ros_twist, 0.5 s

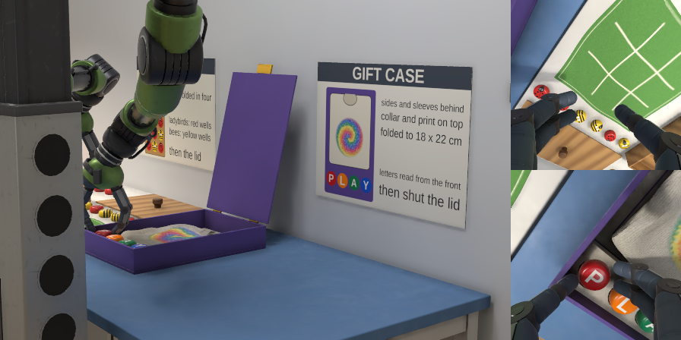R 261 239 55, 0 0 -100, 56 -83 0, 39, tips 0 -29 146, 12 28 147, -12 27 146. L 342 433 156, 11 7 -99, -40 92 2, 43, tips 0 30 145, 12 -30 147, -12 -29 147. Base. Camera -824 -1128 454, 75 64 -16, 65 -76 0

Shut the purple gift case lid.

right_twist: {linear: {x: 0.002, y: -0.002, z: 0.033}, angular: {x: 0.03, y: -0.06, z: 0.03}}
right_gripper: {position: 0.040}
right_thumb: {thumb_x: 0.000, thumb_y: 0.000, thumb_z: 0.000}
right_index: {index_x: 0.000, index_y: 0.001, index_z: -0.002}
right_middle: {middle_x: 0.000, middle_y: 0.000, middle_z: 0.000}
left_twist: {linear: {x: 0.000, y: 0.000, z: 0.000}, angular: {x: 0.00, y: 0.00, z: 0.00}}
left_gripper: {position: 0.043}
left_thumb: {thumb_x: 0.000, thumb_y: 0.000, thumb_z: 0.000}
left_index: {index_x: 0.000, index_y: 0.000, index_z: 0.000}
left_middle: {middle_x: 0.000, middle_y: 0.000, middle_z: 0.000}
cmd_vel: {linear: {x: 0.000, y: 0.000}, angular: {z: 0.000}}
